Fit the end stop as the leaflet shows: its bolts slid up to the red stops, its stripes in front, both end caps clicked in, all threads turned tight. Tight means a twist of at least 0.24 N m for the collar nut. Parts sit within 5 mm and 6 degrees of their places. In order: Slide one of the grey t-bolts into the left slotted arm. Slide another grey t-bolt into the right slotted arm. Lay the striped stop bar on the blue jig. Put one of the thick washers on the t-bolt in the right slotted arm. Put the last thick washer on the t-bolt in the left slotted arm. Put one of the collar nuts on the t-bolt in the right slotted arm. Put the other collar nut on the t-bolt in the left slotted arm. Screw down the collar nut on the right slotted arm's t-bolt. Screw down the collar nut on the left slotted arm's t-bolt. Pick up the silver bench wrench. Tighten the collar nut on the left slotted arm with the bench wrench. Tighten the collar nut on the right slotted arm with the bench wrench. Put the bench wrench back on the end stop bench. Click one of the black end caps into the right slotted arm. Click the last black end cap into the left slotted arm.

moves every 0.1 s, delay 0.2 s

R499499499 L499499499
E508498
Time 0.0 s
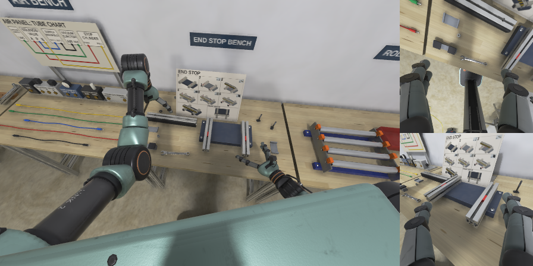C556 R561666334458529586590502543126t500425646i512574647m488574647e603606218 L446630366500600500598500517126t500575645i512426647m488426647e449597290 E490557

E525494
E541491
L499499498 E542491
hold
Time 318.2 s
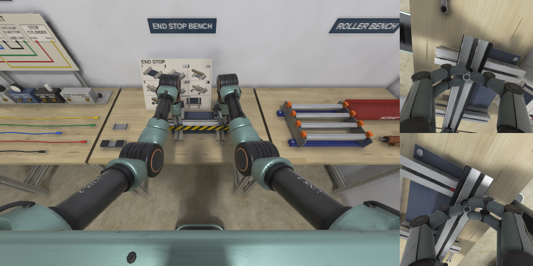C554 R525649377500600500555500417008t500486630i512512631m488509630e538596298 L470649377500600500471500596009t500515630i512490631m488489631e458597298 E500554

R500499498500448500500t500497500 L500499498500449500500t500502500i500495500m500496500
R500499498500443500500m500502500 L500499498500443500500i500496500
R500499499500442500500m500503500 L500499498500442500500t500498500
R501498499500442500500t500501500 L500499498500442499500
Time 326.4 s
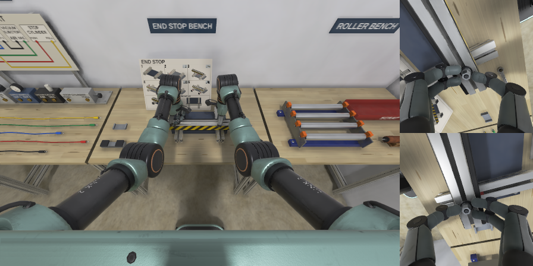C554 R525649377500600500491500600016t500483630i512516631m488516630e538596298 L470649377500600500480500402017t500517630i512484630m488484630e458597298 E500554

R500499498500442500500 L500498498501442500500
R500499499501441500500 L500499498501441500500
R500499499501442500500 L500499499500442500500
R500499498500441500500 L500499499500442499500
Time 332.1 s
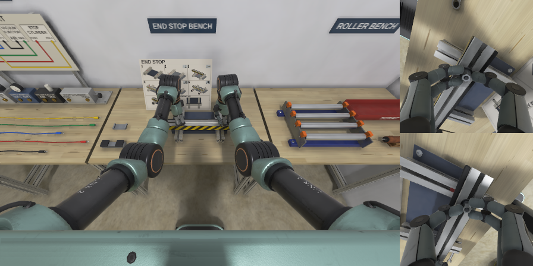C554 R525650377500600500547500412008t500486630i512512631m488510630e538596298 L470649377500600500433500574016t500518630i512486631m488485631e458597298 E500554

L500499499500448500500t500499500
L500499499501449500500
L500498499501449500500
L500499498500449499500
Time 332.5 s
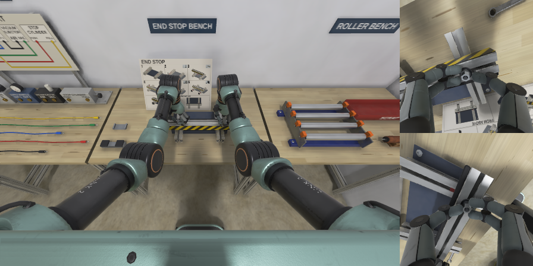C554 R525650377500600500547500412008t500486630i512512631m488510630e538596298 L470649377500600501401500510017t500518630i512484631m488484631e458597298 E500554

L500499498500449499500
L500499499500451500500
Rt500507496i500494497m500496498 L500499499500469500500
Rt500508495m500495497
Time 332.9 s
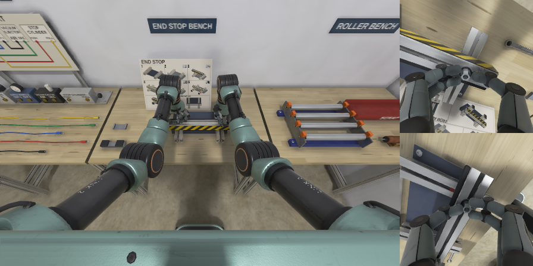C554 R525650377500600500547500412008t500486630i512512631m488510630e538596298 L470649377500600501414500449017t500517630i512484631m488484631e458597298 E500554

Rt500507496m500496498
Rt500506496i500495497m500497498 L500499498500500500500
Rm500496498
Rm500497498 Lt500496500i500505500m500505500
Ri500495498 L500499499500502500500t500495500m500506500
L500499499500505500500t500495500i500505500
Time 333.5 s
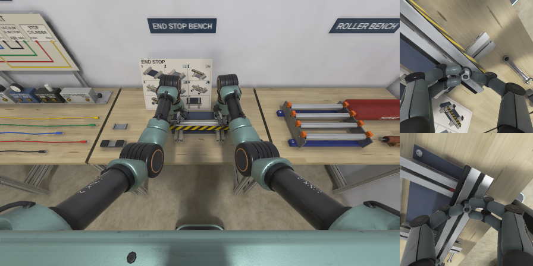C554 R525650377500600500547500412008t500486630i512512631m488510630e538596298 L470649377500600500425500434017t500517630i512484631m488484631e458597298 E500554

L500499499500515500500t500496500i500505500m500506500
L500499499500527500500t500501499i500501499m500506499
L500499499500539500500m500506499
L499499498500547500500t500498498i500503498m500502498
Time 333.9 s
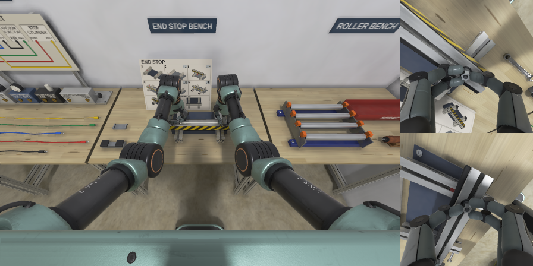C554 R525650377500600500547500412008t500486630i512512631m488510630e538596298 L470649377500600500416500446008t500514631i512488632m488489632e458597298 E500554

L499499498500550500500t500495498i500505498m500503498
L500499498500550500500t500492497i500507497m500503497
Rt500507496i500494497m500496498 L500499498500551501500t500493497i500509496m500504498
Rt500506496 L500499498501552501500m500504497
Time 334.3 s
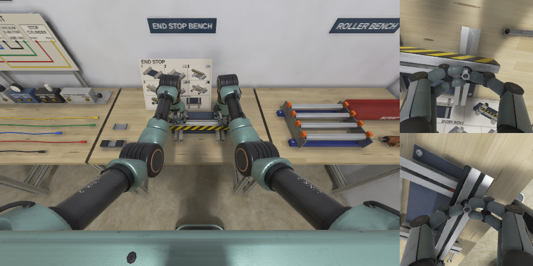C554 R525650377500600500547500412008t500486630i512512631m488510630e538596298 L470649377500600500401500517006t500513629i512487631m488493631e458597298 E500554

L499499498500551500500t500493496i500510495
L499499498500552500500
Rt500506497i500495498 L499499498500552500500
L498499497500549501500
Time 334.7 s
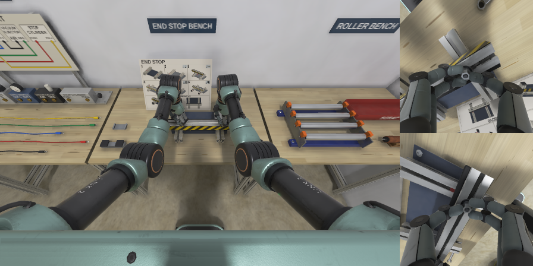C554 R525650377500600500547500412008t500486630i512512631m488510630e538596298 L470649377500600500431500573006t500513629i512487632m488493630e458597298 E500554

Rt500507496i500494497 L498499498500531501500
Rt500506496 L499499498500498500500
hold
hold
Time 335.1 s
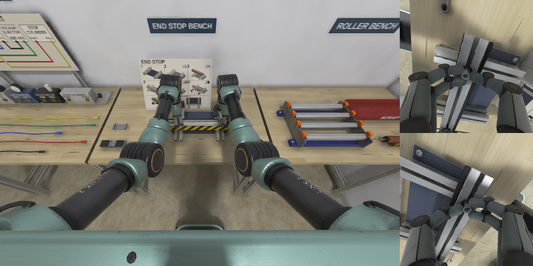C554 R525650377500600500547500412008t500486630i512512631m488510630e538596298 L471649377500600500474500597006t500513630i512487632m488494630e458597298 E500554

hold
hold
L499499499500500500500t500494496i500508495m500503498
R500499498500501500500t500504497i500497498m500499499 Lt500497498i500504498m500501499
Rt500497499i500503499m500505500 Lt500501500i500499500m500499500
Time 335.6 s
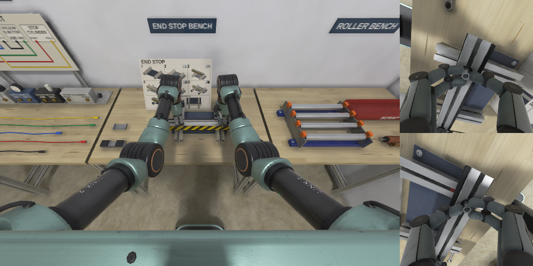C554 R525650377500600500547500412008t500486630i512512631m488510630e538596298 L471649377500600500469500595006t500513630i512487632m488493630e458597298 E500554

R500498498500500500500t500492500i500508500m500510501 L499498498t500502500i500498500m500498500
R500493498500499500500t500490500i500510500m500512501 L499492498t500504500i500497500m500497500
R500486498 L498486498501499500500t500505500i500496500m500495500
R501478497501496500500 L494477496504498500500t500506500i500494500m500488500
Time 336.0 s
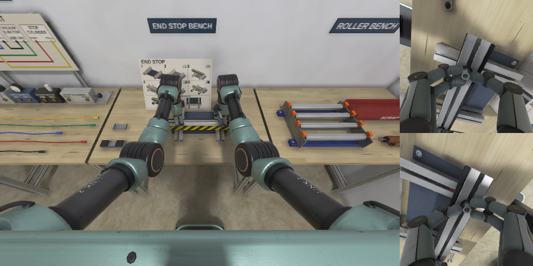C554 R525648377500600500547500412024t500479630i512519631m488519631e538596298 L470648377500600500469500595010t500516630i512485632m488491630e458597298 E500554

R504476496502491501500t500499500 L488474494508498500500t500504500i500496499
R509482493504484501500 L480479491513497499500m500493500
R514491491506477501500 L473486489517495500500
R516496489507473500500 L468491488520494500500
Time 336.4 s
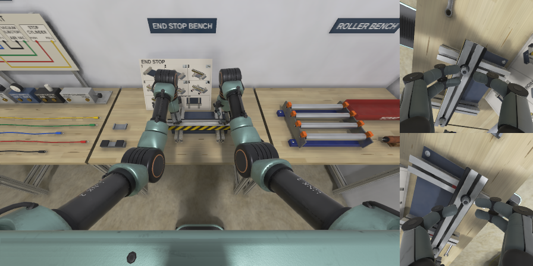C554 R528640376498600504561504421029t500476630i512522631m488522631e538598296 L464639375501599514465487593022t500520629i512481631m488481630e458603292 E500554

R518497488509468499500 L462490487524493499500
R520499487511464498500 L456489484527493498500
R519500485513461496500 L455489484527493498500
R520502483514458494500 L457489485527493498500
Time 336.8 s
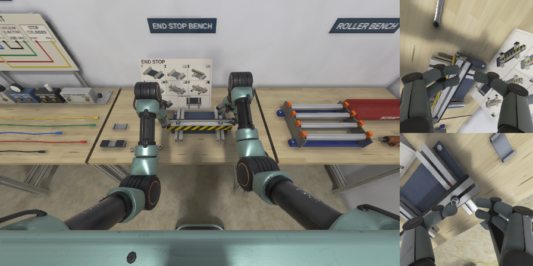C554 R534640372496599515587511452029t500477630i512522631m488522631e541608288 L451636371500590543457461582023t500521630i512481631m488481630e452618275 E500554

R519503482514458491500 L468491488521495498500
R519504482515459489500 L479494492514497498500
R517504482515460486500 L490497497508499499500
R516505481515461484500 L497498499
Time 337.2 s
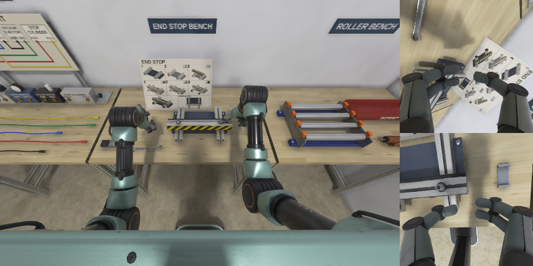C554 R542641366493595532599504511029t500477630i512522631m488522631e546618275 L437632368498574568450441563023t500521630i512481631m488481630e438626258 E500554

R514505480515463481500 L500499499
R512505479516464479500
R510504480515467478500
R508503482513470479500
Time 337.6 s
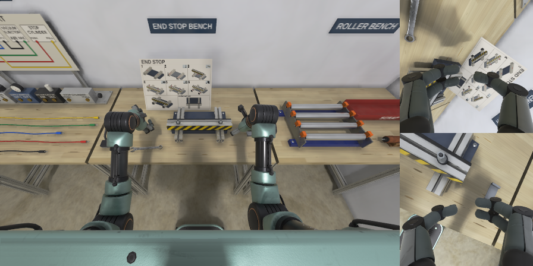C554 R549643358496586551572468561029t500477630i512522631m488522631e548625258 L436632367498572570450439561023t500521630i512481631m488481630e436626256 E500554

R506502486510478484500
R504502491507485489500
R503501495503492495500
hold
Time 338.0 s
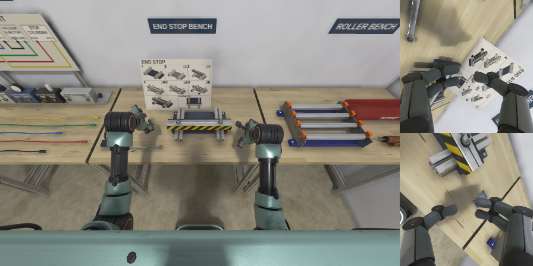C554 R551644353497580560544447572029t500477630i512522631m488522631e549628245 L436632368498572570450439561023t500521630i512481631m488481630e436626256 E500554

R500499499500500500500
R499499499
hold
hold
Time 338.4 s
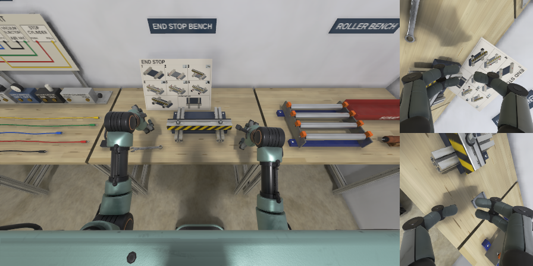C554 R551644353496580560543447573029t500477630i512522631m488522631e550628244 L436632368498572570450439561023t500521630i512481631m488481630e436626256 E500554

hold
L502499499
hold
hold
hold
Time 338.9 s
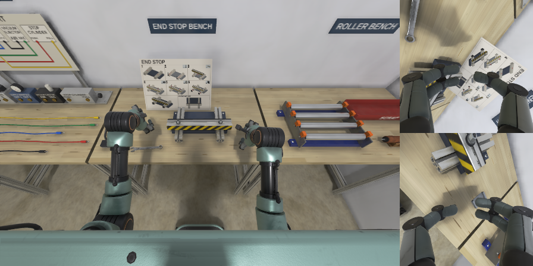C554 R551644353496580560543447573029t500477630i512522631m488522631e550628244 L436632368498572570450439561023t500521630i512481631m488481630e436626256 E500554

B500501502
B501507510
B502517523
B502529538
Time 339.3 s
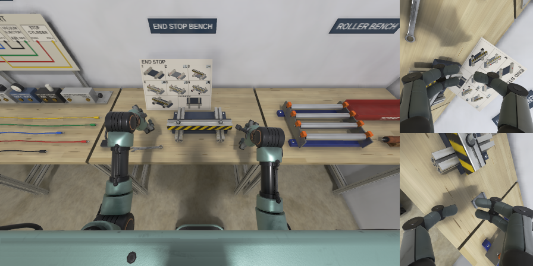C554 R550644353496580560543447573029t500477630i512522631m488522631e549628244 L435631368498572570450439561023t500520630i512481631m488481630e436626257 E500554

B502539552
L493501499500500499500 B503546563
B503551571
B502554575
